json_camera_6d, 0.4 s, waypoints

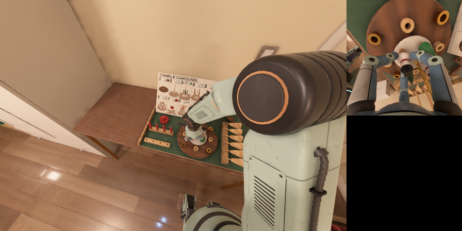R 127 129 715, 16 49 85, 84 -52 15, 27, tips 0 -23 146, 19 11 146, -18 10 147. Base. Camera 744, 0 -59 -81
{"arm": {"position": [0.127, 0.129, 0.715], "rotation": [-0.520, -0.694, 0.498, 0.839, -0.525, 0.146], "gripper": 0.027, "thumb": [0.000, -0.023, 0.146], "index": [0.019, 0.011, 0.146], "middle": [-0.018, 0.010, 0.147]}, "base": [0.000, 0.000, 0.000]}

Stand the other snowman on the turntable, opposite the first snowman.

{"arm": {"position": [0.127, 0.131, 0.717], "rotation": [-0.516, -0.696, 0.499, 0.841, -0.521, 0.143], "gripper": 0.012, "thumb": [0.000, -0.017, 0.144], "index": [0.012, 0.007, 0.143], "middle": [-0.010, 0.006, 0.143]}, "base": [0.000, 0.000, 0.000]}
